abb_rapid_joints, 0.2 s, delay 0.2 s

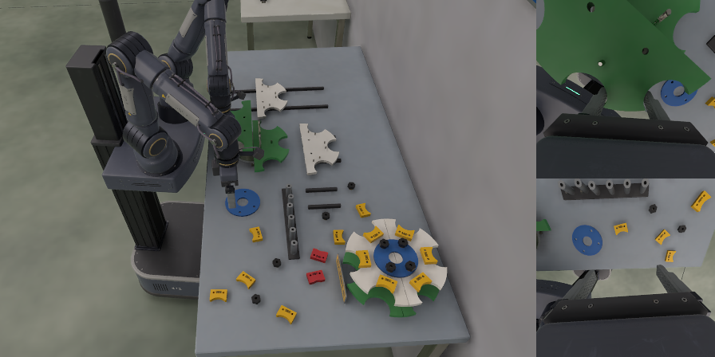R joints 128 -14 98 105 -4 64 -37, 362 -378 1094, 0 0 -100, 19 -98 0, 110. L joints -26 37 25 121 -39 48 -61, 279 -21 980, 0 0 -100, 61 -79 0, 66. Torso joints 574. Base. Camera 550 -1182 2036, -6 67 -74, 100 8 -1
T_ROB_R: MoveAbsJ [127.7,-14.1,98.2,104.5,-3.9,63.9,-37.5], vmax, fine, tool0;
T_ROB_R: g_MoveTo 110.0;
T_ROB_L: MoveAbsJ [-26.2,36.5,25.4,121.2,-38.5,48.4,-61.3], vmax, fine, tool0;
T_ROB_L: g_MoveTo 66.2;
Set_torso [574.1];
Set_base [0.0,0.0,0.0];

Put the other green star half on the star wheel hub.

T_ROB_L: MoveAbsJ [-26.8,37.4,24.7,121.4,-39.6,47.7,-60.3], vmax, fine, tool0;
T_ROB_L: g_MoveTo 54.2;
